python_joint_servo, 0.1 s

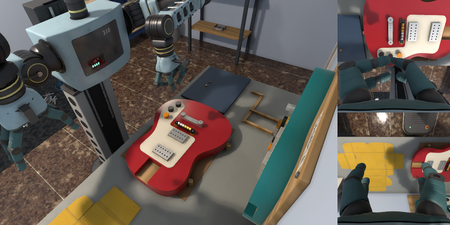R joints 0 108 28 113 -61 107 122, 354 -361 321, 0 0 -100, 0 100 0, 112, tips 19 -66 131, 19 66 131, -19 66 131, -19 -66 131. L joints 108 34 -94 121 -83 87 -5, 389 66 196, 16 0 -99, -1 -100 0, 0, tips 1 0 132, 19 -13 106, -19 -13 106, -19 13 106. Torso joints 678. Base. Camera 776 -415 684, -47 53 -71, 80 60 -7
right.servo_j([-0.002, 1.889, 0.491, 1.977, -1.066, 1.861, 2.133])
right.gripper.move(0.112)
right.move_thumb(0.019, -0.066, 0.131)
right.move_index(0.019, 0.066, 0.131)
right.move_middle(-0.019, 0.066, 0.131)
right.move_ring(-0.019, -0.066, 0.131)
left.servo_j([1.889, 0.602, -1.642, 2.106, -1.447, 1.522, -0.085])
left.gripper.move(0.000)
left.move_thumb(0.001, 0.000, 0.132)
left.move_index(0.019, -0.013, 0.106)
left.move_middle(-0.019, -0.013, 0.106)
left.move_ring(-0.019, 0.013, 0.106)
torso.move(0.678)
base.move(0.000, 0.000, 0.000)

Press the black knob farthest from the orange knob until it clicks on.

right.servo_j([-0.001, 1.889, 0.491, 1.977, -1.065, 1.860, 2.133])
left.servo_j([1.934, 0.489, -1.608, 2.035, -1.464, 1.537, -0.038])
left.move_thumb(0.001, 0.000, 0.133)
left.move_index(0.019, -0.013, 0.105)
left.move_middle(-0.019, -0.012, 0.105)
left.move_ring(-0.019, 0.012, 0.106)
